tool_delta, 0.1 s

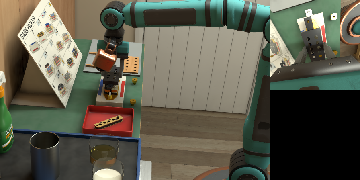R -34 777 1455, 0 100 1, 100 0 -4, 54. Camera 858, 3 50 86, 100 -7 0

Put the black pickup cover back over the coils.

R496501509500499500488
